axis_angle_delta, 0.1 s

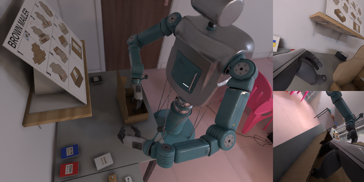R 431 -48 18, 28 -2 -96, 20 98 4, 48, tips 13 18 123, 20 80 125, 4 84 125. L 575 145 139, -23 -85 -48, -96 26 0, 28, tips 15 -23 125, 21 -66 126, 4 -66 125. Base. Camera 776 473 822, -38 -56 -73, -87 48 9

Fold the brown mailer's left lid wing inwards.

right position: 0.0 -0.4 -1.0; rotation: -0.59 0.73 -0.34 0.8; gripper: 5.9; thumb: 0.2 -0.8 0.1; index: 0.0 0.4 0.0; middle: 0.0 0.0 0.0
left position: 0.7 -0.7 -0.2; rotation: -0.18 0.58 0.80 0.9; gripper: 1.6; thumb: 0.0 -0.6 0.0; index: 0.0 0.4 0.0; middle: 0.0 0.3 0.0
base: 0.0 0.0 0.0
